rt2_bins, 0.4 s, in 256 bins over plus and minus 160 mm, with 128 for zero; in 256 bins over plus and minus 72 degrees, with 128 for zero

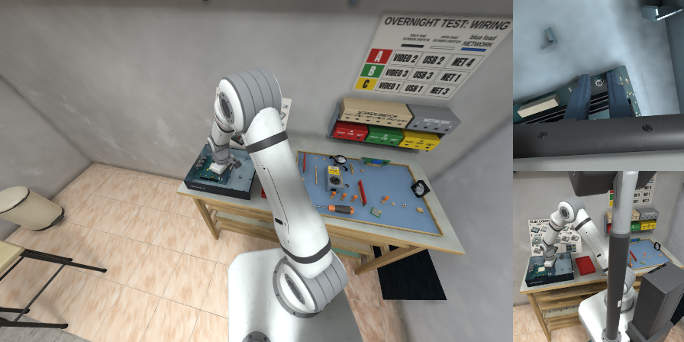R 528 223 878, -1 0 -100, -81 58 0, 17. Base. Camera 0 141 1536, 64 -8 -76, -12 -99 0

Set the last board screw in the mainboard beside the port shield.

0 128 127 137 128 128 128 226 128 128 128
